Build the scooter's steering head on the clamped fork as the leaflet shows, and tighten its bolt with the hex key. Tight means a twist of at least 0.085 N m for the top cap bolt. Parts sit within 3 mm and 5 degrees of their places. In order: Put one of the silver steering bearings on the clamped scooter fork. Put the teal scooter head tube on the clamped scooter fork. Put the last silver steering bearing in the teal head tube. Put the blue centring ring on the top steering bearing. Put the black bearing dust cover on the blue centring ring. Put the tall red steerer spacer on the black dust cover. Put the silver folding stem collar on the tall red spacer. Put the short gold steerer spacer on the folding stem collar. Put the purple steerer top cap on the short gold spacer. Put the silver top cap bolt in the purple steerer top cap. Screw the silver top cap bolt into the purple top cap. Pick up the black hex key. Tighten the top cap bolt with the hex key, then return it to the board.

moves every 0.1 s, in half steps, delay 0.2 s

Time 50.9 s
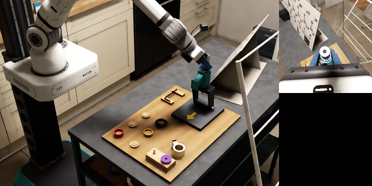C535 R564681553560576525538500408037e458583567

hold
R500502500500500500515
hold
hold
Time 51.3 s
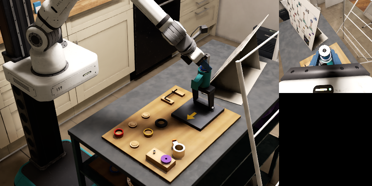C535 R564682553561576525538500407037e458584567

hold
hold
hold
hold
hold
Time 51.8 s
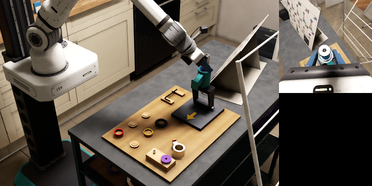C535 R564682553561576525538500407052e458584567

R492490498
R485484495
R472480488
R460484484500502500518
R448498477500504498500
R437518471500506498500
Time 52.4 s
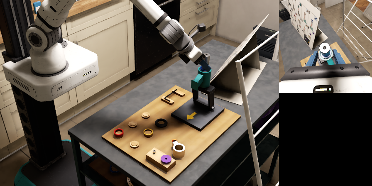C535 R561680552561576525538500407052e455582567

R430542465502508498500
R428562465502510498500
R430572465500512498500
R432576465500510498500
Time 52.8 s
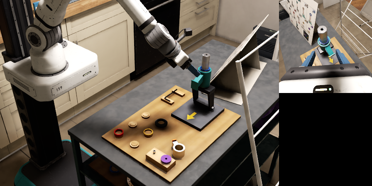C535 R548683546563574522534500406070e449578564

R435580468500510498500
R439584469500510498500
R441586471500510498500
R443584472500510498500
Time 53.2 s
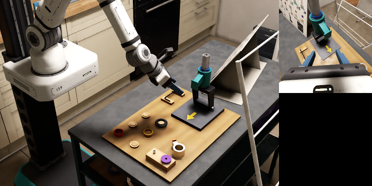C535 R534699539566573518526500403070e449581558

R448576475500510498500
R457564479500510500500
R468546485500506500500
R480528490
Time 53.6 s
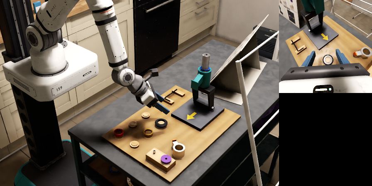C535 R522717533568572513519500402070e453589547

R491514494498502500500
hold
R500500502500500500500
hold
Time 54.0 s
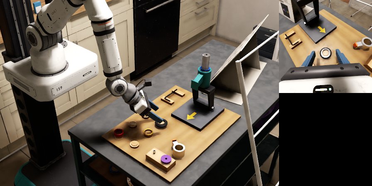C535 R517724530569572511516500401070e455593542

hold
R504506501
R510514502
R514526503
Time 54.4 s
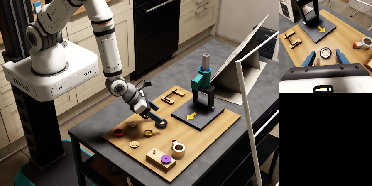C535 R517724530569572511515500401070e455593542

R516532503
R514534503
R510532502
R506524501
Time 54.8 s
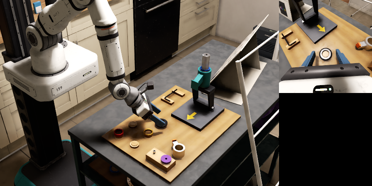C535 R519729531569572511516500401070e459598541

R502514502
hold
hold
R500500500
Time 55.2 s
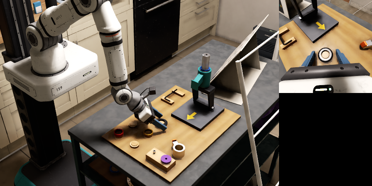C535 R521735531569572511516500401070e462602540

R500500500500500500460
R500500500500500500460
R498500500500500500460
R498500500500500500460
R500500500500500500460
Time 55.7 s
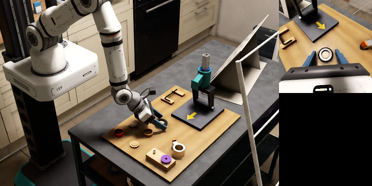C535 R521735531569572511516500401061e462602540

R500500500500500500490
R500500500500500500490
R500500500500500500490
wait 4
R500492500
R500480502
R505458503
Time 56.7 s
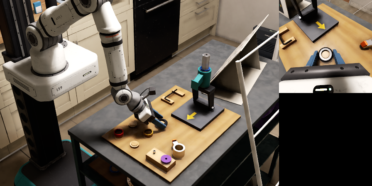C535 R521735531569572511516500401050e462602539

R511440506500498500500
R518420510500494500500
R524406513500494500500
R529396516500492500500
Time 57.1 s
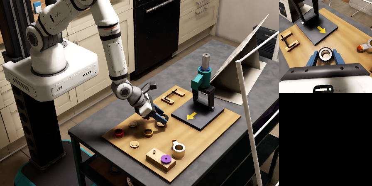C535 R522727532569572511516500401050e459596543

R535394519500492500500
R541398521502492500500
R546402524502492500500
R550404527500492500500
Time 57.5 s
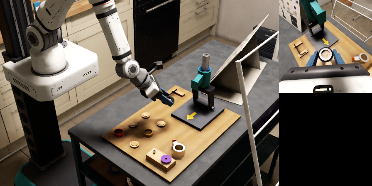C535 R528706535568572515521500402050e450583554

R555406530500490500500
R557406530500490500500
R559408529500492500500
R559412529500492500500
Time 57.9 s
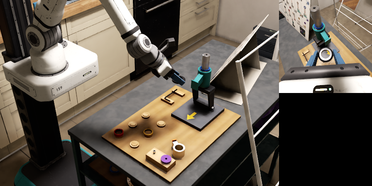C535 R539685541567572519528500404050e444576563

R561418531500492500500
R563438531500492500500
R563462533502494498500
R554488527502496498500
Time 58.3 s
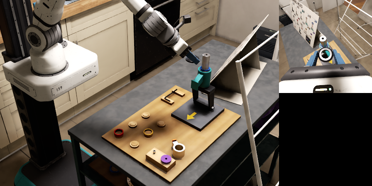C535 R552666547565572523534500406050e443574568

R541506521500496498500
R522514511
R509512504
R502506500500500500500
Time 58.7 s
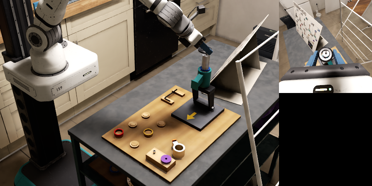C535 R562662553564572526537501407050e449577569

R500502500
hold
hold
R498502500
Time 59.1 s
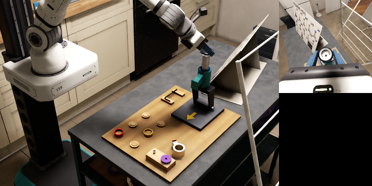C535 R564664553564572526538500407050e450578569

R498506500
R498514500
R498522500
R498532500
R498542500
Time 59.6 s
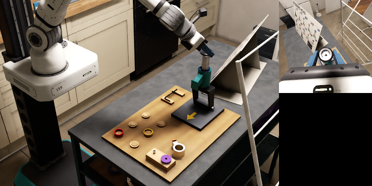C535 R564666553564572526538500407050e451578569

R500550500
R500550500
R498542500
R498532500
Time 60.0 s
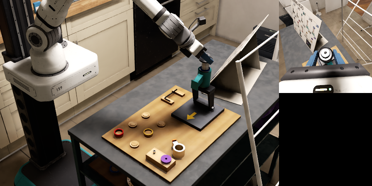C535 R564674553564572526538500407050e454581567

R500518502
R500510502
hold
hold
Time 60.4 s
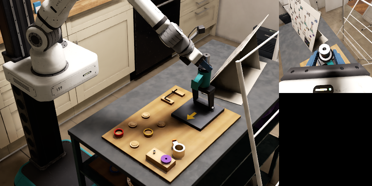C535 R564681553564572526538500407050e457583566

R500500500500500500515
hold
hold
hold
hold
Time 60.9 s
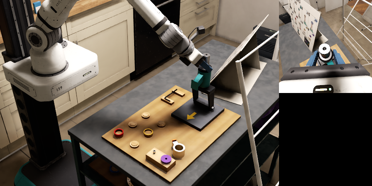C535 R564682553565572526538500407054e457584566

hold
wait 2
R492492498
R485484495
R470480488
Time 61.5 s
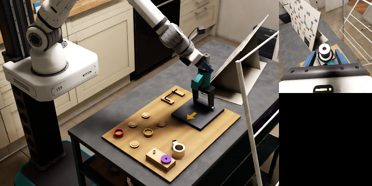C535 R564682553564572526538500407065e457584566

R455484482500500500491
R440494475500502502500
R426510470500504502500
R419530467500504502500
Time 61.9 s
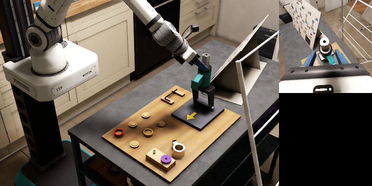C535 R556678550565572526537500407065e452580566

R416544464500504502500
R414552464500506502500
R414552464500506502500
R414552464500504502500
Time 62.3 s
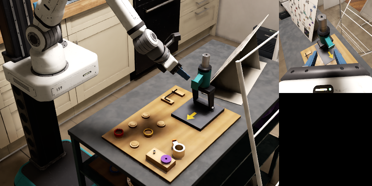C535 R539685543565573523534500406056e445576563

R414552464500504502500
R414552464500506502500
R414550464500506502500
R414552464500506502500
